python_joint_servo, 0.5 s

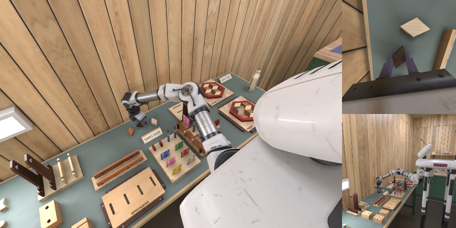R joints 25 105 -121 72 -75 71 115, 871 22 27, 5 -17 -98, -96 -28 0, 33. Torso joints 671. Base. Camera 185 235 809, 58 -38 -72, -57 -82 -4
arm.servo_j([0.434, 1.824, -2.108, 1.255, -1.309, 1.234, 2.011])
arm.gripper.move(0.033)
torso.move(0.671)
base.move(0.000, 0.000, 0.000)

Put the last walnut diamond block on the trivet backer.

arm.servo_j([0.447, 1.873, -2.077, 1.264, -1.278, 1.277, 1.996])
arm.gripper.move(0.023)
